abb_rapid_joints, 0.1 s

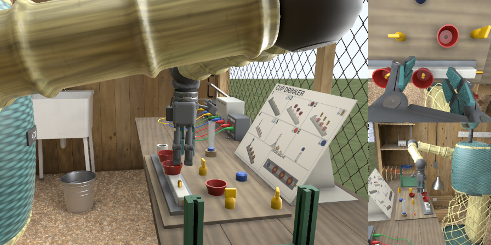R joints 103 13 79 114 99 77 -65, 533 167 102, -1 0 -100, -27 -96 0, 71. Torso joints 659. Base. Camera 368 -652 374, 19 96 -21, 98 -19 1
MoveAbsJ [102.7,12.9,78.7,114.1,98.6,77.2,-65.1], vmax, fine, tool0;
g_MoveTo 70.8;
Set_torso [659.4];
Set_base [0.0,0.0,0.0];

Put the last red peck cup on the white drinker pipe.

MoveAbsJ [102.0,16.1,78.4,111.5,98.5,78.2,-70.7], vmax, fine, tool0;
Set_base [0.1,0.0,0.0];
